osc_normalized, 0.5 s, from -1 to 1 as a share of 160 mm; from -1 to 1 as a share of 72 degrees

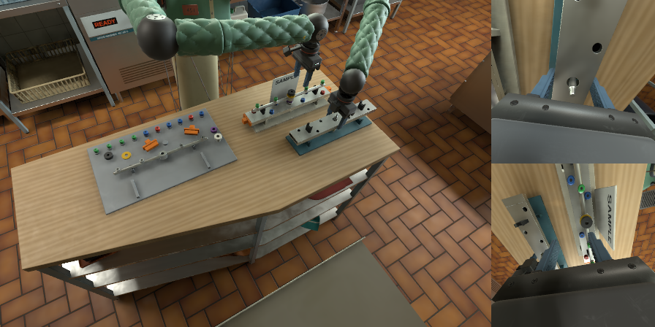R 613 286 218, 0 0 -100, -99 -15 0, 55. L 744 414 72, 0 0 -100, 99 16 0, 64. Base. Camera 1357 -246 938, -50 22 -84, 33 94 5

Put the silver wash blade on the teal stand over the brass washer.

[-0.002, 0.000, 0.001, 0.000, 0.000, 0.000, 0.00, 0.000, -0.003, -0.125, 0.000, 0.000, 0.000, 0.02, 0.000, 0.000, 0.000]
